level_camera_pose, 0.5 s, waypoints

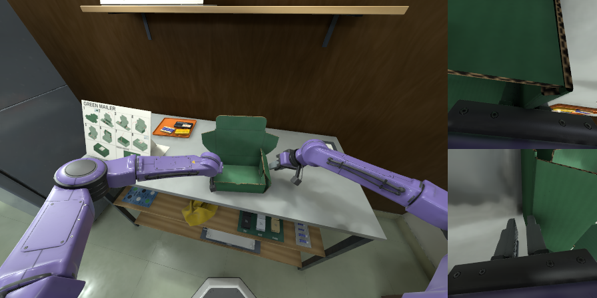R 229 529 434, -36 84 40, -93 -36 -8, 18. L -50 590 469, 2 83 56, -100 -2 7, 13. Base. Head 0 44. Camera 618, 0 69 72, 100 0 0
R557632358464584540407464492018 L487647367502583556400498507013 B500500500 E500500

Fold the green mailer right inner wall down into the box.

R552627362463577552407466486040 L488649367501582557400496506008
